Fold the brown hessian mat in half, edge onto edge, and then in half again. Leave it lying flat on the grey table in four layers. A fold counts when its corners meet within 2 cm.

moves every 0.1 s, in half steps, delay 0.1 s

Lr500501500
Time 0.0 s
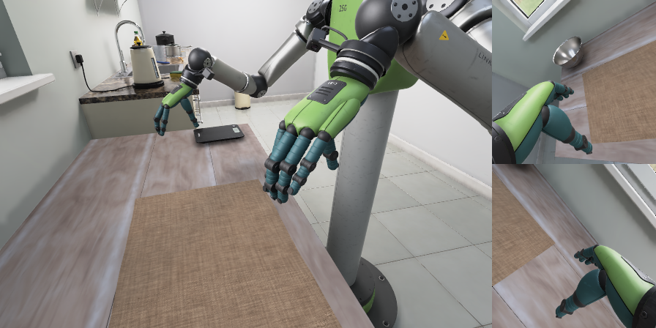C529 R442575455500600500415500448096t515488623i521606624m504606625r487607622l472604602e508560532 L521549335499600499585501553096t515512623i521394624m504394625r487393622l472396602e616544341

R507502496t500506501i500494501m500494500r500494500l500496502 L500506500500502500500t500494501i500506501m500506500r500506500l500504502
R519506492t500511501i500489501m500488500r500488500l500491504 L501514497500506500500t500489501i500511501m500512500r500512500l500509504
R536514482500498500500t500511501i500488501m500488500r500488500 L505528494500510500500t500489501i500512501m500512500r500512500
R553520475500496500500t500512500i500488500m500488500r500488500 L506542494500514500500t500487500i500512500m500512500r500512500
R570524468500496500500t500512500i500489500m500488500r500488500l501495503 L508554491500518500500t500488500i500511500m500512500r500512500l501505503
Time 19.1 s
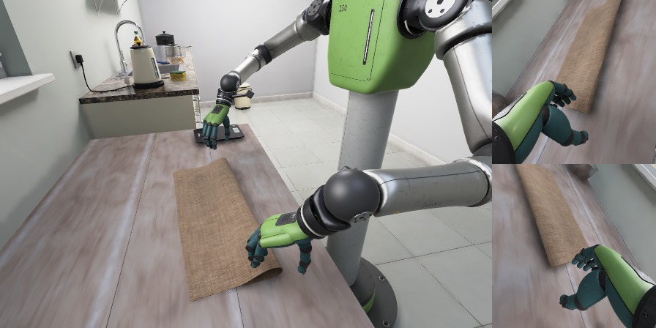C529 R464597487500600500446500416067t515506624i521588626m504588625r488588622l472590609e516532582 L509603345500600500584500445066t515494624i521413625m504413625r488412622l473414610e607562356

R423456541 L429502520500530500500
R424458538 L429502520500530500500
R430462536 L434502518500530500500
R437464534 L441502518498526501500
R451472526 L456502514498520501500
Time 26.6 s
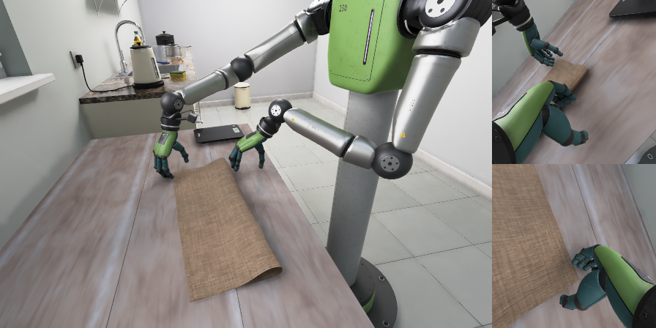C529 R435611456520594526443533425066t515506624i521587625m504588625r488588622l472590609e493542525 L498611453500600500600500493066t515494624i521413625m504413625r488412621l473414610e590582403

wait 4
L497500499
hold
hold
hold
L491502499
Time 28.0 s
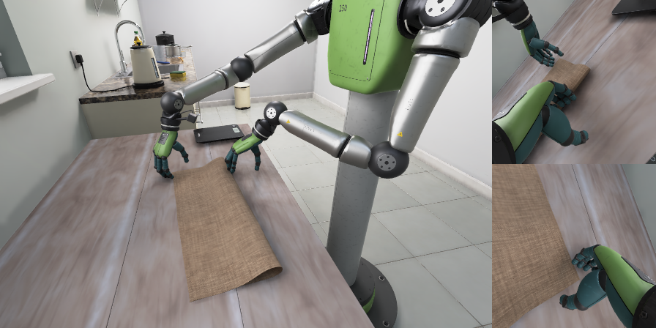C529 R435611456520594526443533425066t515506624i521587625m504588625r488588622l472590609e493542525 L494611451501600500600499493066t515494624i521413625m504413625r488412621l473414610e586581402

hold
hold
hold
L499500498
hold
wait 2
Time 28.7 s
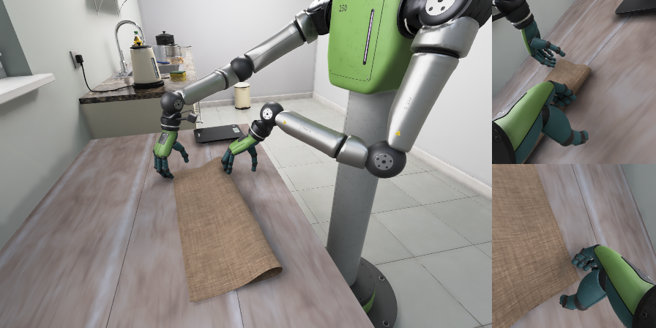C529 R435611456520594526443533425066t515506624i521587625m504588625r488588622l472590609e493542525 L492611450500600500600500493066t515494624i521413625m504413625r488412622l473414610e585581402

R503498501i500508500
R505490503
R514486504
R521488508i500496500
R526496511i500493500
R526504509
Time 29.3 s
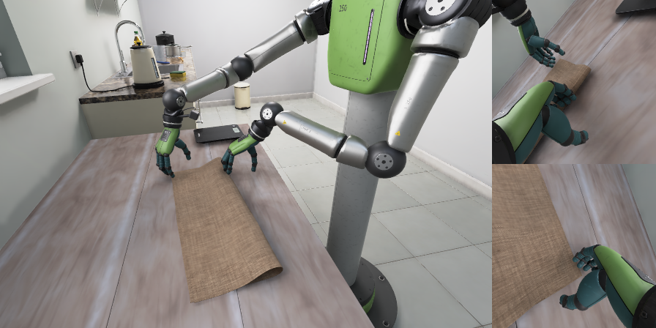C529 R439609458521594527443534425068t515506624i521591625m504588625r488588622l472590609e493542529 L492611450500600500600500492066t515494624i521413625m504413625r488412621l473414610e585581402

R516512505
R507518502 L500498500
Ri500499500 L501488504
L504474511
L494468523
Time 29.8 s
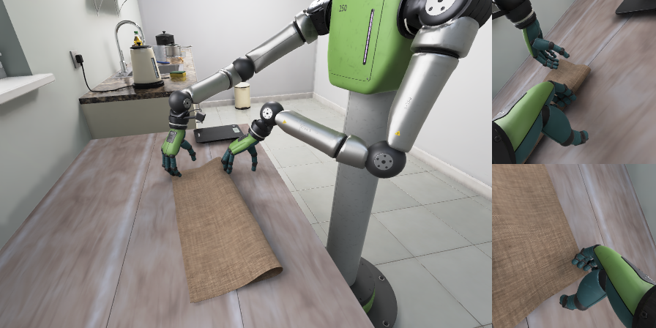C529 R441611458521594527443534425066t515506624i521587625m504587625r488588622l472590609e494543531 L492609451500600500600500493066t515494624i521413625m504413625r488412622l473414610e585581402

L483472534
L470484545
L464500545e455484524
L473522529e466484498
L490536507e488494489
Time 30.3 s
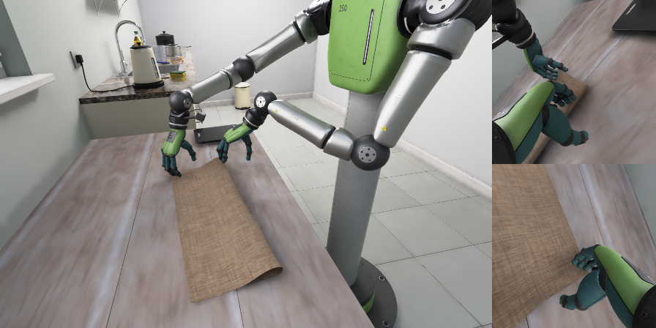C529 R441611458521594527443534425066t515506624i521587625m504587625r488588622l472590609e494543531 L485607461501600500600499492066t515494624i521413625m504413625r488412621l473414610e575578408

L503536484501502502500e512502479
L512528463501504502500
L518516442500506500500
L520506429500506500500
L522502424500506500500
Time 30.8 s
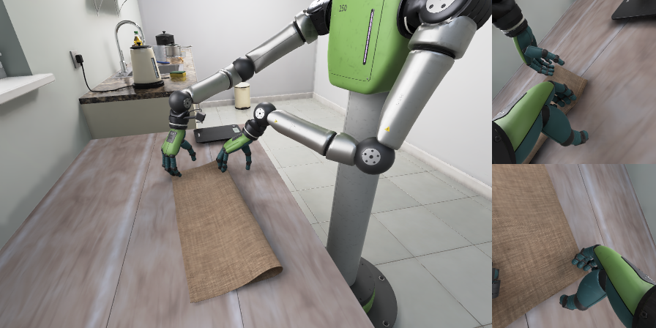C529 R441611458521594527443534425066t515506624i521587625m504587625r488588622l472590609e494543531 L489613450500600500599500489066t515494624i521413625m504413625r488412621l473414610e581578398

L524500421500508500500
L524500423499508498500e539494444
Ri501501500m499501500 L522502424501508497500
L521502425502508499500
L521498425500508500500
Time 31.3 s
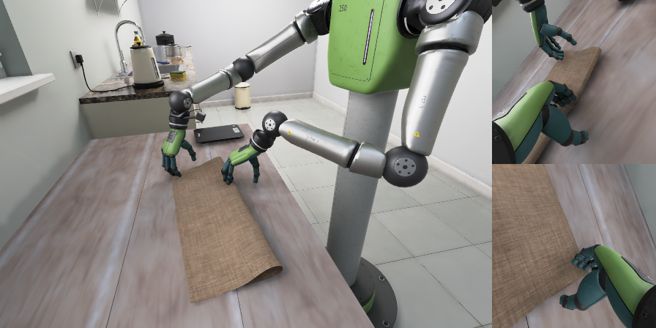C529 R441611458521594527443534425066t515506624i521587625m504587625r488588622l472590609e494543531 L495613429500600500598500481066t515494624i521413625m504413625r488412621l473414610e591576381

R501492502 L518476430500508500500
R502476506 L513456433499508498500
R500456513499500503500m501500500e491478526 L507442435499510498500
R499444525497500503500i499500500 L503442434500512500500
R500446548491498505500 L493468423500520500500
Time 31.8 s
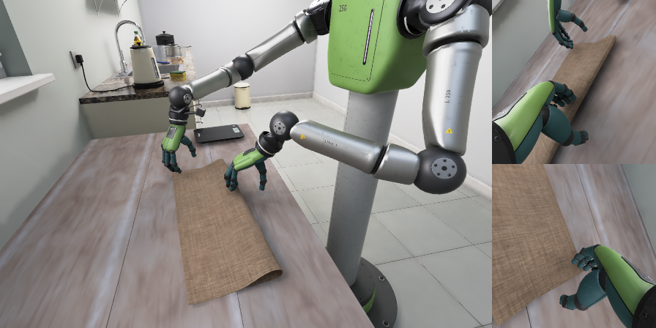C529 R442603461519595526443532425067t515506624i522588625m504588625r488588622l472590609e493540537 L498601410500600500596500472066t515494624i521413625m504413625r488412621l473414610e596568365

R499454571486496509500i499499500 L484494407500528500500
R498458587485494511500 L480506395502530499500
R499462586485494511500 L479508398502530499500
R498460587482494510500 L478508394500532500500
R497462585482496510500 L479510398500532500500
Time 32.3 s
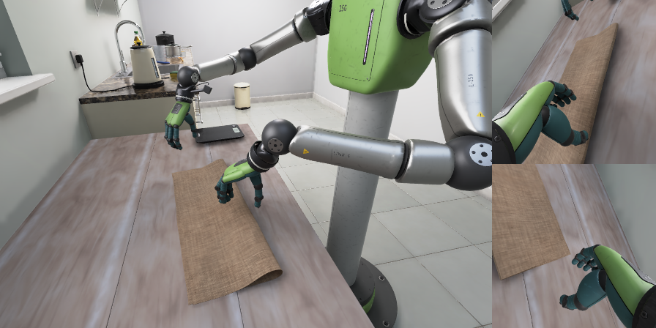C529 R441591483508599512444515418067t515506624i521587625m504588625r488588622l472590609e501534563 L493601383500600500584500446066t515494624i521413625m504413625r488412621l473414610e594555352

R498464580485496511500 L478510396500532500500
R499468571486496509500 L479508400500532500500
R499476557487496506500 L481508405500530500500
R499486536493498504500 L483508419498526501500
R499492517 L487506439498520501500
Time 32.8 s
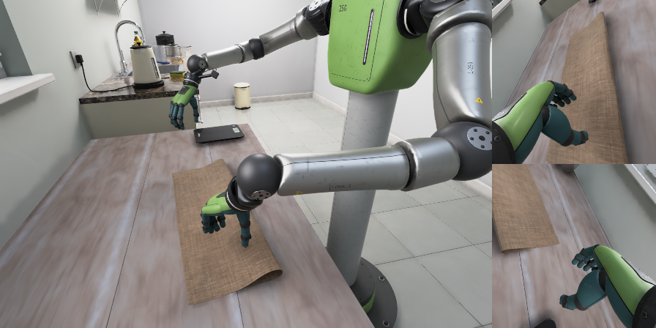C529 R440584499500600501446501416067t515506624i521587625m504588625r488588622l472590609e511527579 L489604359500600501568500426066t515494624i521413625m504413625r488412621l473414610e583549351

L491504459500512500500
L496502480500506500500
hold
hold
hold
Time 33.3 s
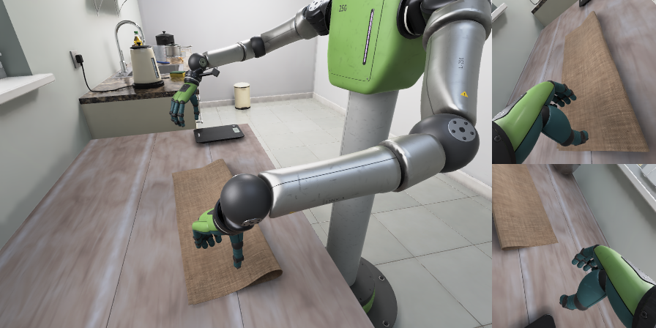C529 R440583500500600500446500416067t515506624i521587625m504588625r488588622l472590609e511527580 L487604352500600501561501421066t515494624i521413625m504413625r488412621l473414610e579547351

R500500500498500501500
hold
hold
hold
hold
L501510496
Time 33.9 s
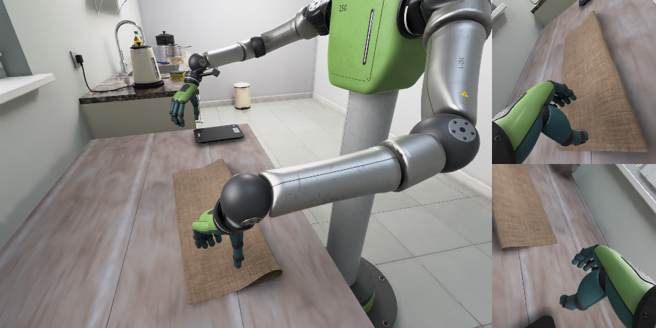C529 R440583500500600500446500416067t515506624i521587625m504588625r488588622l472590609e511527580 L487604352500600500561500421066t515494624i521413625m504413625r488412621l473414610e579547351

L502520493
L501526491
L501528491
L500526492
L500522494
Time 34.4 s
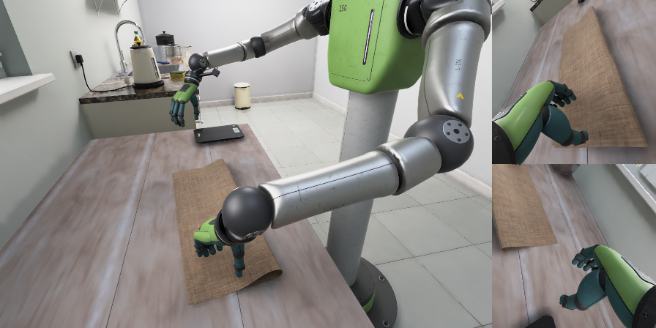C529 R440583500500600500446500416067t515506624i521587625m504588625r488588622l472590609e511527580 L487610350500600501561501421066t515494624i521413625m504413625r488412621l473414610e577549353

L499518498
L500516500
hold
hold
hold
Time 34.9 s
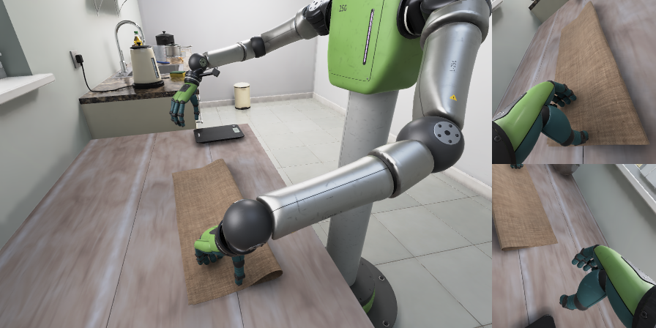C529 R440583500500600500446500416067t515506624i521587625m504588625r488588622l472590609e511527580 L487614349500600501561501421066t515494624i521413625m504413625r488412621l473414610e576549354

L510504512500494500500
L520506523500488500500
L533508538499484498500m501499501
L540508548499478498500
L547508557499474498500
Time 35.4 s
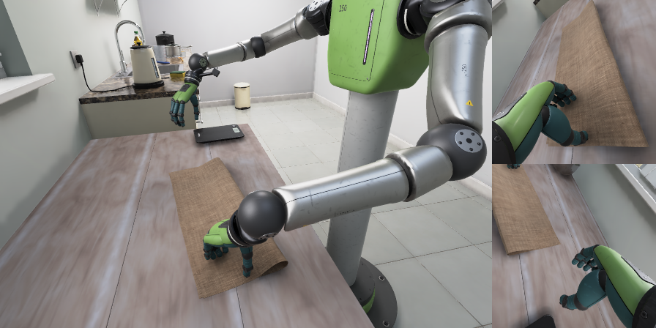C529 R440583500500600500446500416067t515506624i521587625m504588625r488588622l472590609e511527580 L493614356499600500571501429066t514494624i521413625m504413625r488412621l473414610e589553352

L549508558499474498500
L550510560499474498500
L551508557501474497500i499499500
L552508559501474497500t501500500
L552508559499474498500m501499501
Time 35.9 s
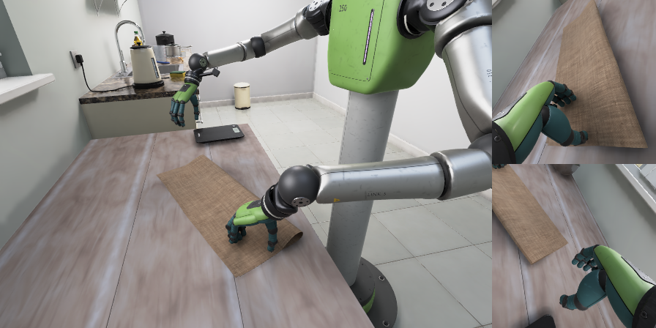C529 R440583500500600500446500416067t515506624i521587625m504588625r488588622l472590609e511527580 L505614372499600500586501449066t514494624i521413625m504413625r488412621l473414610e608555350

L551508557499474498500
L553508557501474497500
L554508559501474497500i501500500
L553508557501474497500t502501500
L553508557501474497500m500500501
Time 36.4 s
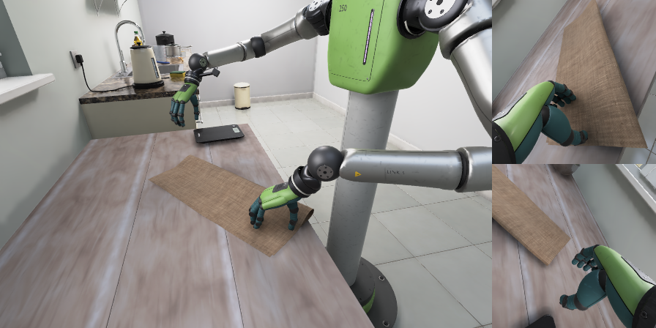C529 R440583500500600500446500416067t515506624i521587625m504588625r488588622l472590609e511527580 L518614386498600500596502471066t514493624i521412625m504412625r488412621l473414610e622559354

L555508556501474496500
L555508554501474496500
L551508551499476498500
L540506542499480498500
L530504530501486497500t499500500m500502500
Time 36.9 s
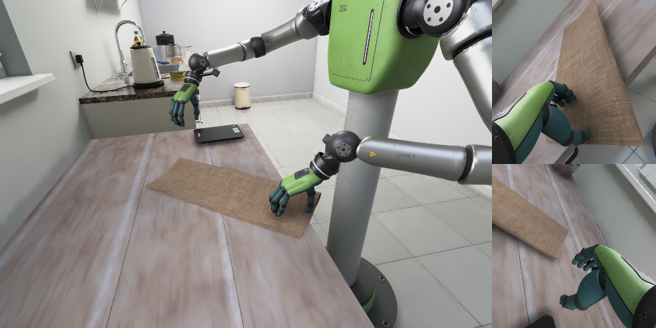C529 R440583500500600500446500416067t515506624i521587625m504588625r488588622l472590609e511527580 L531614400498600500600502493067t516494624i521412625m504410626r488412621l473414610e635566365

L525496513502496499500m500503500
L525490499502506506500
L530492489503510518500
L539500484508514527500
L541506483509516531500
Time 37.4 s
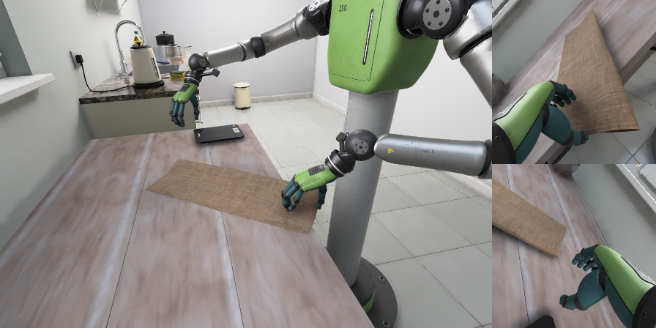C529 R440583500500600500446500416067t515506624i521587625m504588625r488588622l472590609e511527580 L538612400486599504598514489066t515494624i521412625m504413626r488412621l473414610e647558362

L536510482509516531500
L529514487511514530500m500499500
L522516491511514530500
L513516494511514530500
L503516497514514531500
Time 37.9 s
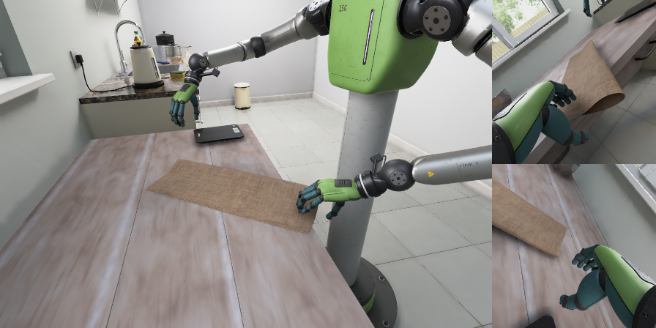C529 R440583500500600500446500416067t515506624i521587625m504588625r488588622l472590609e511527580 L544616397458589518586545477066t515494624i521412625m504412626r488412621l473414610e656547358

L496518501516512531500
L490520503515512529500
L485518507513510529500
L480516508513510527500
L477510513510506518500
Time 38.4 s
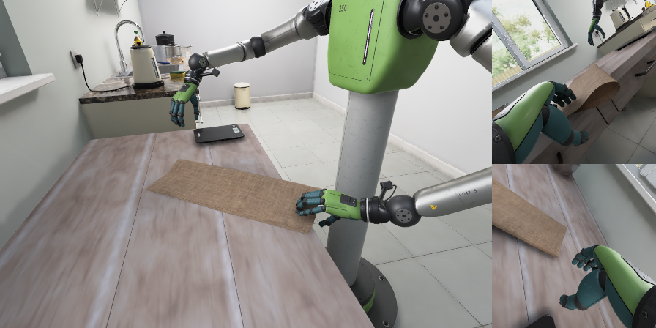C529 R440583500500600500446500416067t515506624i521587625m504588625r488588622l472590609e511527580 L541620399440573533570568476066t515494624i521412625m504412626r488412621l473414610e650552359

L476504512505502511500
hold
L496500501
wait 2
L499498498t500494500i500505500m500505500r500505500l500500499
L499496498500502500500
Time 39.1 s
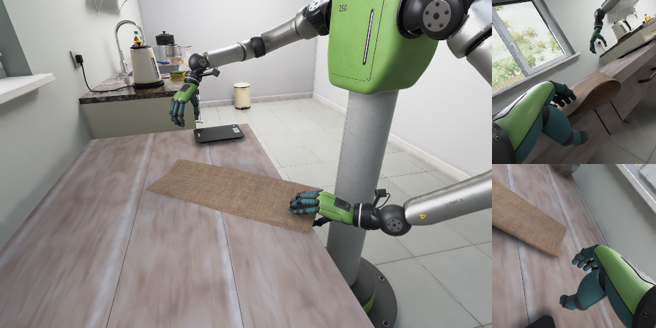C529 R440583500500600500446500416067t515506624i521587625m504588625r488588622l472590609e511527580 L537620400437569535566572478066t515494624i521412625m504412626r488412621l473414610e648556361

L497496497i500505500m500505500r500505500l499500499
L497496497t500495500i500505500m500505499r500505500l499498499
Lt500496500i500505500m500505499r500505500l499497498
L499496498t500496500i500505500m500505500r500505500l499495498
L499494498t500496500i500505500m500505500r500505500l499492498
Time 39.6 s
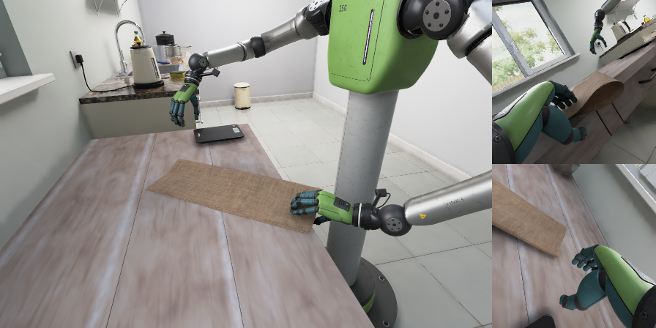C529 R440583500500600500446500416067t515506624i521587625m504588625r488588622l472590609e511527580 L537619399437569536566572477049t515485624i521422625m504421625r488421622l473418611e647555359

L501494497t500496500i500505500m500505500r500505500
L504496499t500496500i500505500m500505500r500505500
L504496499t500496500i500505500m500505500r500505500
L504496499t500496500i500505500m500505500r500505500
L504494499t499496500i500505500m500505500r500505500
